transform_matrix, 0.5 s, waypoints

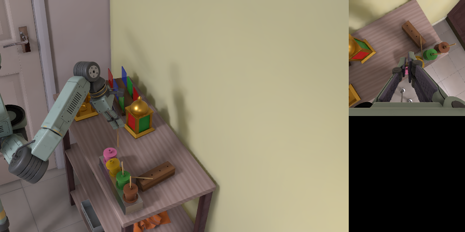R 581 -212 252, 36 -23 -90, -51 -86 1, 4. Base. Camera 117 -1295 1288, 42 64 -64, 87 -49 8
matrix: 0.778 -0.514 0.360 0.581 -0.461 -0.857 -0.228 -0.212 0.426 0.011 -0.905 0.252; gripper: 0.004
base: 0.000 0.000 0.000

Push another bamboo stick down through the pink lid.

matrix: 0.782 -0.515 0.352 0.555 -0.465 -0.857 -0.220 -0.196 0.415 0.008 -0.910 0.242; gripper: 0.000
